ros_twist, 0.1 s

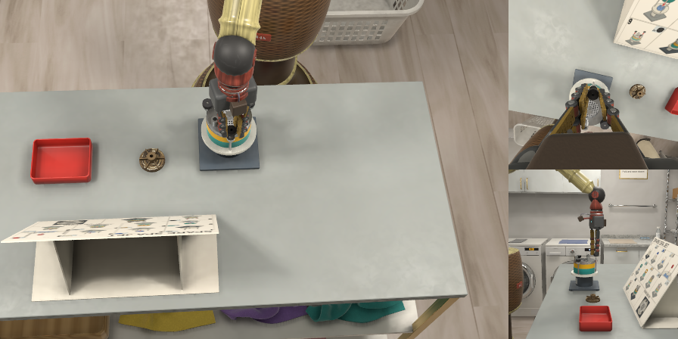R 634 -18 184, 0 0 -100, 46 -89 0, 22. Base. Camera 1419 79 1522, -46 -2 -89, -14 99 5

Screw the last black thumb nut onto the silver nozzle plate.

twist: {linear: {x: 0.002, y: 0.002, z: -0.021}, angular: {x: 0.00, y: 0.00, z: 0.00}}
gripper: {position: 0.013}
cmd_vel: {linear: {x: 0.000, y: 0.000}, angular: {z: 0.00}}
